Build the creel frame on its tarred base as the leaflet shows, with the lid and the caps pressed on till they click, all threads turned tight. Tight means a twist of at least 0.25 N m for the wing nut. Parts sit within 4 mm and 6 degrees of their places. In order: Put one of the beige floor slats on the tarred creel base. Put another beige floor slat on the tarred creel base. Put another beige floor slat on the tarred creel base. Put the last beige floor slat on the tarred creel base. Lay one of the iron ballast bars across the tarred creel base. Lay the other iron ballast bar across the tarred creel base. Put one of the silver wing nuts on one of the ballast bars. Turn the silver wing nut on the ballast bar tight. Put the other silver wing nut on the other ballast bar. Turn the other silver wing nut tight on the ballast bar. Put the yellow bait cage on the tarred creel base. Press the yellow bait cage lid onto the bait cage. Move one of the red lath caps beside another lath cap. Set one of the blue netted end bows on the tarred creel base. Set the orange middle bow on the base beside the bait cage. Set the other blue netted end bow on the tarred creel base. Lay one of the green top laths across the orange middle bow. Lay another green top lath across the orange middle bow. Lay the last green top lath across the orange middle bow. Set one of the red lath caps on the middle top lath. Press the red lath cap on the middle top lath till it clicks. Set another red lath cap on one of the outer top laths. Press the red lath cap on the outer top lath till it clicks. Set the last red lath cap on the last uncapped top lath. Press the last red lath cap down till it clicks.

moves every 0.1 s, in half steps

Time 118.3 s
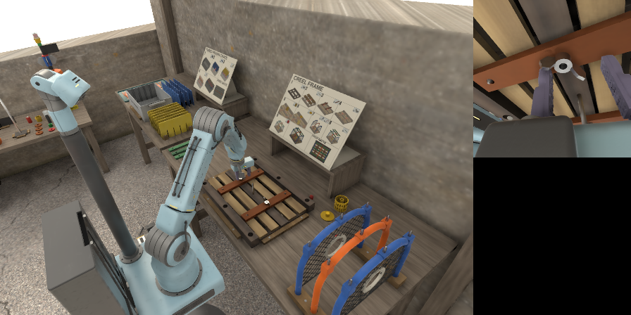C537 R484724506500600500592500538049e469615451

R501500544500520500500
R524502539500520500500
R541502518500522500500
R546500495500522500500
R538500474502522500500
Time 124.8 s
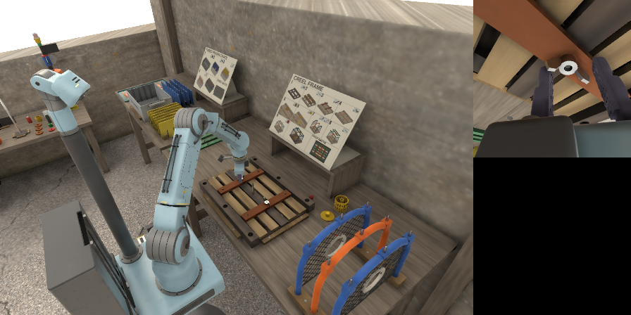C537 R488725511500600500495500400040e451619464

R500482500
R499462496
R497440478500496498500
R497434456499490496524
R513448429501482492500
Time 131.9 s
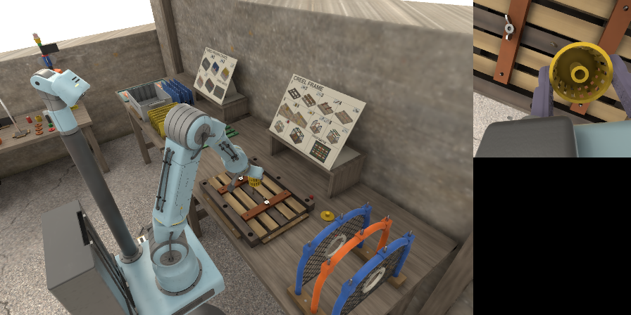C537 R497696479525583550589500455052e461590406

R471500549
R486526555
R502548554
R505550534e551530541
R501536508e543522514
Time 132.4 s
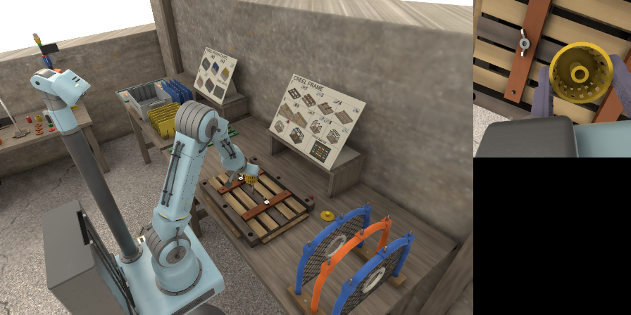C537 R494703490525583550589500455052e464595420

R502518498e523510503
Re506504501
hold
hold
R506506499
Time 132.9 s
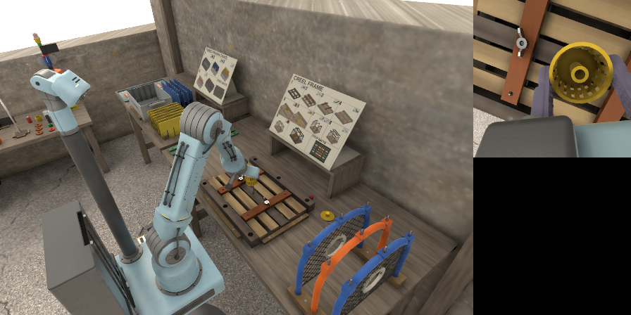C537 R495706490526583550589500455052e467596420

R510512498
R508520499
R504524499
R502532500
R502540500
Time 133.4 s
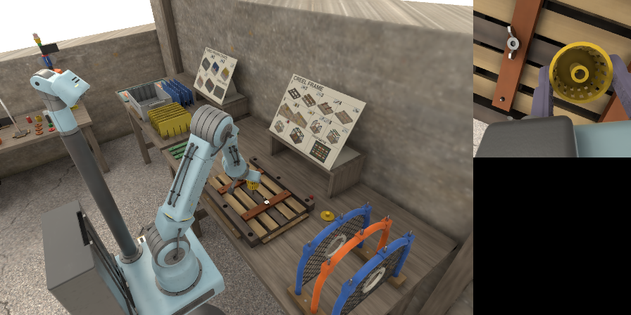C537 R496713490525583550589500455052e474600422

R502548500
R502550500
R504546499
R504536499
R504520499
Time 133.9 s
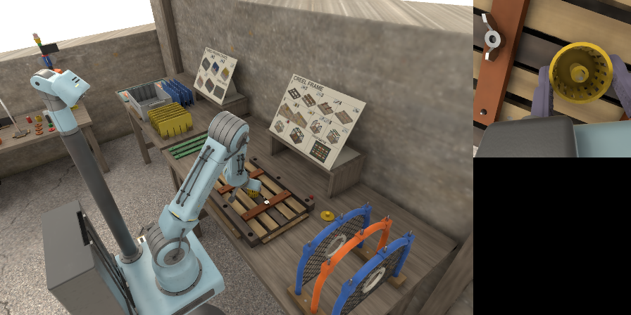C537 R496724490525583550589500455052e484609427

R504506499
hold
hold
R500500500
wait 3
R502500500500500500512
hold
R502502500
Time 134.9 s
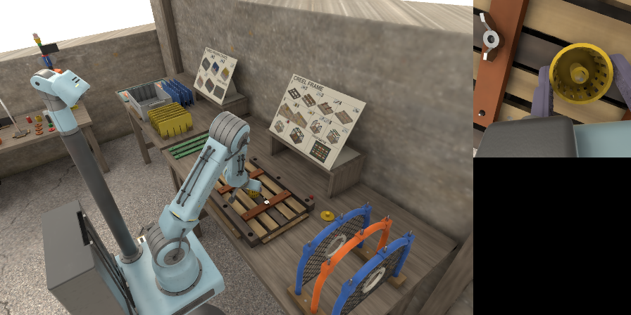C537 R496724490525583550589500455061e485609427

hold
hold
R498500502
R496500503
hold
hold
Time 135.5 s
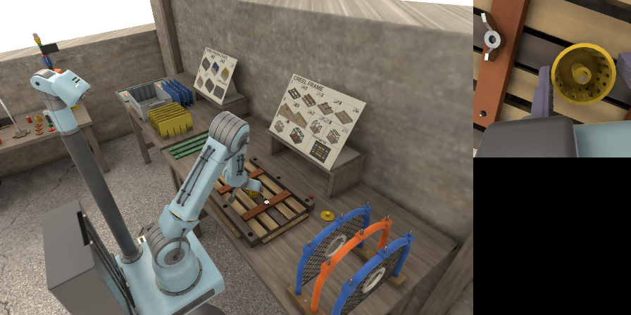C537 R496724490526583550589500455064e485609428

R500484500
R500464500
R508440497498500500500
R521428491496500501468
R551450478490500503500
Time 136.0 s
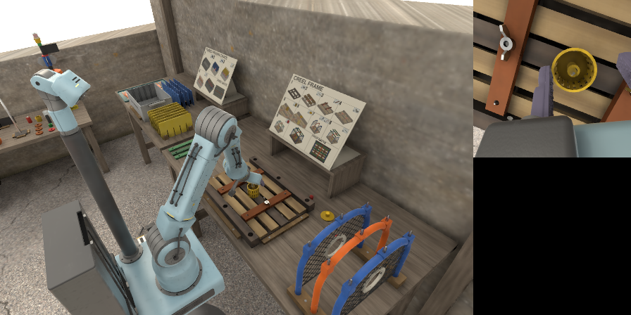C537 R497715490525583549589500455064e474601423

R581484463485500508500
R595510459483500511500
R595518457483500509500
R593520457481500509500
R597520457481500509500
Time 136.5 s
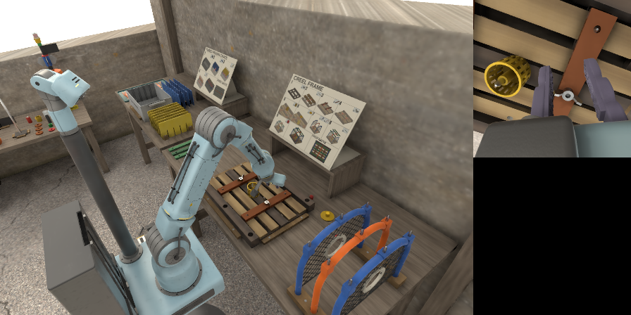C537 R519713479519591537589500455032e478603424

R593518457481500509500
R594516455481502509500
R595512457481502509500e538540524
R595508457481500509500
R593506457481500509500
